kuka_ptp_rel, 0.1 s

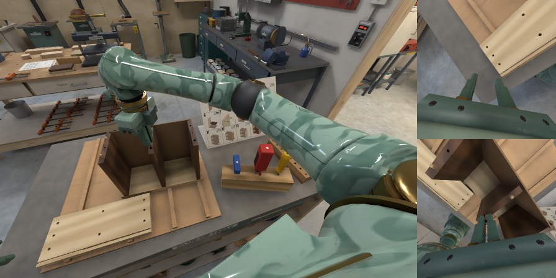R joints 83 14 -71 82 126 -132 67, 492 -52 1134, 0 0 -100, 72 -69 0, 6. L joints 27 70 -38 121 77 -86 3, 428 360 1011, 40 0 -92, -84 -41 -36, 40. Torso joints 440. Base. Head -30 45. Camera 105 -40 1480, 61 -35 -71, -50 -87 0

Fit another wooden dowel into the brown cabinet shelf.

R: GRIP(0.0)
L: PTP_REL {A1 -0.04, A2 0.05, A3 0.02, A4 0.02, A5 -0.01, A6 0.06, A7 -0.02}
